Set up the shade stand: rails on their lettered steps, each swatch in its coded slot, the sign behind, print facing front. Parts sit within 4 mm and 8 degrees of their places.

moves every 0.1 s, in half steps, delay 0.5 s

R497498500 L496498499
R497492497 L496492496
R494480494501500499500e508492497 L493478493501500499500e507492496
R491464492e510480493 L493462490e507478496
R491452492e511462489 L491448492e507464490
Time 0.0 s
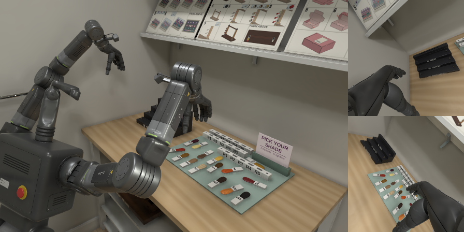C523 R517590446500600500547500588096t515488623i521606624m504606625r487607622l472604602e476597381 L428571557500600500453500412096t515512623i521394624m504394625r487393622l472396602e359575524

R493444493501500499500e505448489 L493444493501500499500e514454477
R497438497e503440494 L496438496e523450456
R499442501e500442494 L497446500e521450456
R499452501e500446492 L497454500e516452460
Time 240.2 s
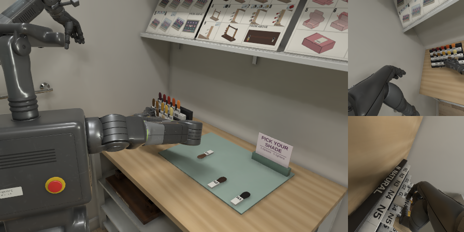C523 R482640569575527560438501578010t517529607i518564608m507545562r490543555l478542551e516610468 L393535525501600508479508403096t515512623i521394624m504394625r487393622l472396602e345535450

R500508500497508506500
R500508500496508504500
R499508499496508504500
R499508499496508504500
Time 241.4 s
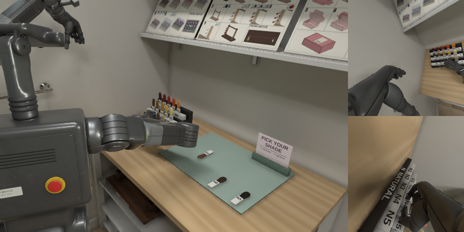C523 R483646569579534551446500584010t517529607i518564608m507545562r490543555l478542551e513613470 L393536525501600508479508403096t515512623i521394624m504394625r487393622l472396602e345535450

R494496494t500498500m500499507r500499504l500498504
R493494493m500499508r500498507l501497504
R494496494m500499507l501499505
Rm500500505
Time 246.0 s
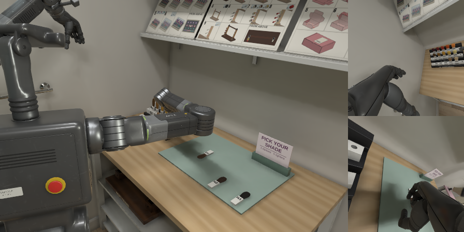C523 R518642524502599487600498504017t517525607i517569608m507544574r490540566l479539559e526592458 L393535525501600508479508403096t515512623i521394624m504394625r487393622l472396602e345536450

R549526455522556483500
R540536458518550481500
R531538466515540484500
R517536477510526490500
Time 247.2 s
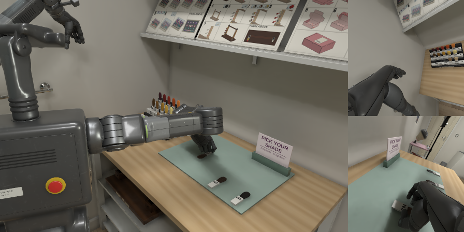C523 R544654508528594519561498421017t517525607i517569608m507544574r490540566l479539559e531587447 L393535525501600508479508403096t515512623i521394624m504394625r487393622l472396602e345536450

R497520500
R497514500
R499510499
hold
hold
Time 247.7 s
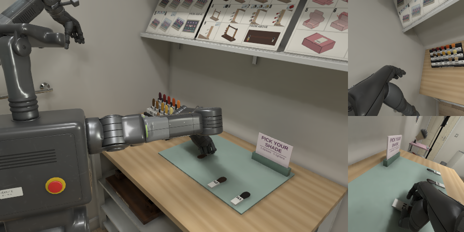C523 R544657508529594519561498421017t517525607i517569608m507544574r490540566l479539559e530588448 L393535525501600508479508403096t515512623i521394624m504394625r487393622l472396602e345536450

hold
Rt501505500i501494500
hold
Ri501494500
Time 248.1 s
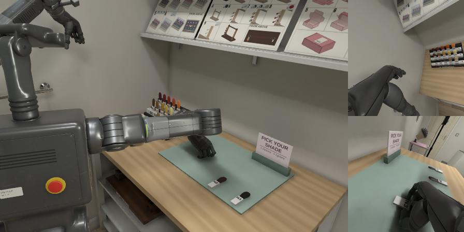C523 R544661509529594519561498421017t517525607i517569608m507544574r490540566l479539559e530589449 L393535525501600508479508403096t515512623i521394624m504394625r487393622l472396602e345536450

Rt500498499i500499499
Rt500500498i501497498m500500499r500500499
Rt500504498i501495497m500500497r500500497l500500497
Rt500507498i501494497
Rm500500497r500500497
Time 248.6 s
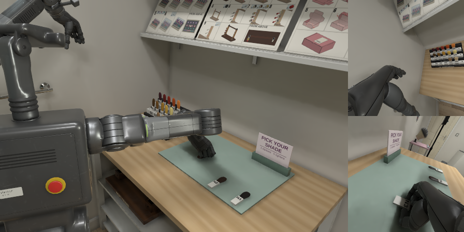C523 R544661509529594519561498421011t517528607i518565608m507544574r490540566l479539559e530589449 L393535525501600508479508403096t515512623i521394624m504394625r487393622l472396602e345536450

R499494499t501507498i501493498m500500497r500500497l501501498
R499490499m500500497l501501498
R499484499i501492497m500500497r500500497l501501498
R500478497t500506497m500500497l500500498
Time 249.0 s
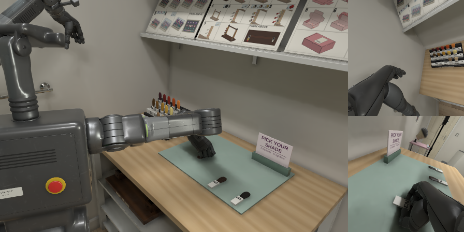C523 R544661509529594519561498421011t517528606i518563607m507544573r490540565l479539558e530589449 L393535525501600508479508403096t515512623i521394624m504394625r487393622l472396602e345536450

R499474499m500500497r500501497l500500498
R499472499
R497478497m500500497r500501498l500501498
R499488499
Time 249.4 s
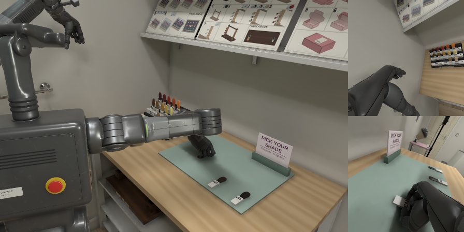C523 R544660509529594519561498421010t518529607i518563608m507544569r490540561l479540555e530589449 L393535525501600508479508403096t515512623i521394624m504394625r487393622l472396602e345536450

Rm500501498r499501498
hold
hold
R493486499497494503500
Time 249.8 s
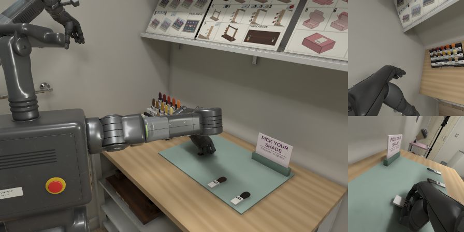C523 R544656509529594519561498421010t518529607i518563608m507544565r490541558l479540553e530588448 L393535525501600508479508403096t515512623i521394624m504394625r487393622l472396602e345536450

R486476500494486506500
R475476503490472510500
R465482505486460514500
R459486508480450517500
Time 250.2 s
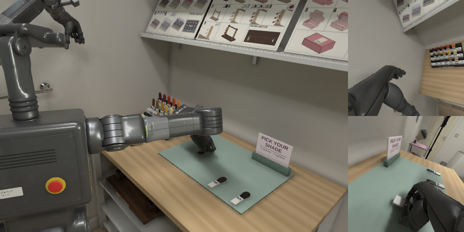C523 R544655509528594519561498421010t518529607i518563608m507545563r490542556l478541551e531588448 L393535525501600508479508403096t515512623i521394624m504394625r487393622l472396602e345536450

R458488509476446519500
R458490512473442516500
R461492512472442515500
R461492515470442510500
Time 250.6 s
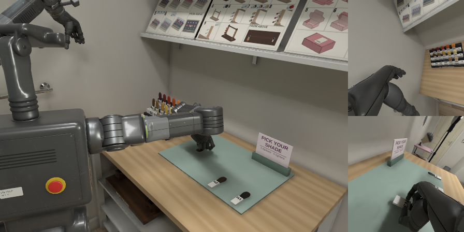C523 R540652509521596518571497430010t518529607i518563608m507545563r490542556l478541551e531587447 L393535525501600508479508403096t515512623i521394624m504394625r487393622l472396602e345536450

R462492516470442507500
R462492519470442505500
R466492520470442502500
R465492522469440498500
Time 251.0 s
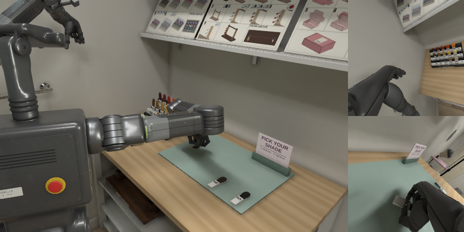C523 R532650511505600506592497462010t518529607i518563608m507545563r490542556l478541551e531586446 L393535525501600508479508403096t515512623i521394624m504394625r487393622l472396602e345536450

R466492520469442495500
R464492520469442492500
R465494519472442489500
R465494519474440486500e489512523
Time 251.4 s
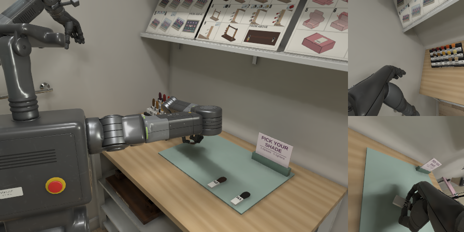C523 R524649514502599486600498502010t518529607i518563608m507545563r490542556l478541551e530587448 L393535525501600508479508403096t515512623i521394624m504394625r487393622l472396602e345536450

R465494519474440483500e488508524
R465494519474442481500
R463494517477442478500
R463494517481442476500
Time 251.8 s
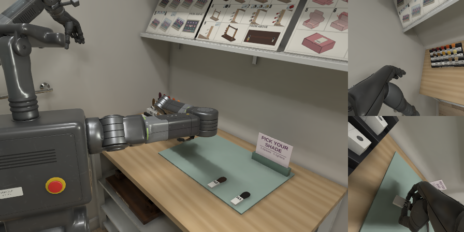C523 R518648517515594468591499541010t518529607i518563608m507545563r490542556l478541551e528592454 L393535525501600508479508403096t515512623i521394624m504394625r487393622l472396602e345536450

R465494516483442475500
R466496515487442473500
R466494515488442472500
R466496515493440470500
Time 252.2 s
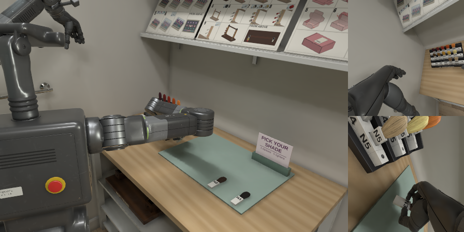C523 R512647522540584463567500574010t518529607i518563608m507545563r490542556l478541551e525594459 L393535525501600508479508403096t515512623i521394624m504394625r487393622l472396602e345535450

R466494515495440470500
R466496515497442469500
R466494517500442469500
R466494517504440470500
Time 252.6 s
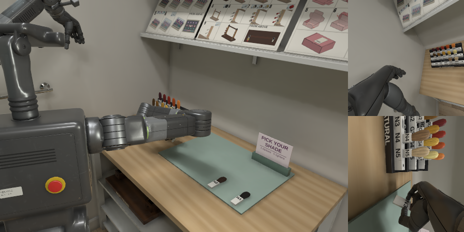C523 R507646526567571477532500595010t518529607i518563608m507545563r490542556l478541551e524596462 L393536525501600508479508403096t515512623i521394624m504394625r487393622l472396602e345535450

R466494517508440472500
R465494519511440472500
R462494525512444473500
R450488543512454479500
